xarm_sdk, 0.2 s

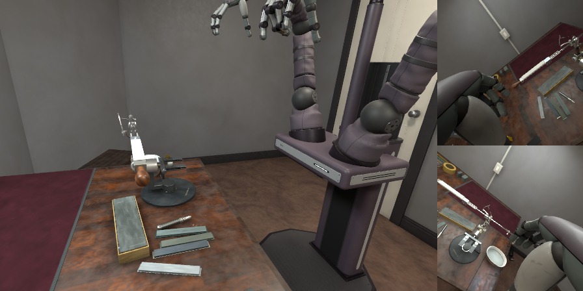R 458 -170 610, 0 0 -100, 100 0 0, 114, tips 15 -24 137, 21 109 141, 4 109 141, -13 110 136, -28 111 118. L 503 267 563, 0 0 -100, -100 0 0, 98, tips 15 24 137, 18 -109 141, 4 -67 130, -12 -73 132, -30 -90 125. Camera 838 744 500, -33 -88 -33, -94 33 4
right.set_servo_cartesian([458.3, -170.4, 610.3, -179.9, 0.0, 90.0])
right.set_gripper_position(850)
right.move_thumb(15.1, -24.4, 137.4)
right.move_index(21.1, 109.2, 140.6)
right.move_middle(3.9, 109.5, 140.5)
right.move_ring(-12.6, 110.0, 135.9)
right.move_little(-28.1, 111.1, 118.2)
left.set_servo_cartesian([502.8, 266.7, 562.6, 179.9, 0.0, -90.0])
left.set_gripper_position(729)
left.move_thumb(15.0, 24.5, 137.4)
left.move_index(17.9, -109.4, 140.6)
left.move_middle(3.7, -67.4, 129.5)
left.move_ring(-11.9, -72.9, 131.7)
left.move_little(-29.5, -90.2, 125.3)

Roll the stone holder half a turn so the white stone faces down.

left.set_servo_cartesian([502.9, 266.6, 562.7, 180.0, 0.0, -90.0])
left.set_gripper_position(608)
left.move_thumb(15.0, 24.4, 137.4)
left.move_index(15.2, -109.3, 140.6)
left.move_middle(6.7, -34.7, 81.4)
left.move_ring(-9.2, -31.4, 75.0)
left.move_little(-23.6, -29.6, 74.0)
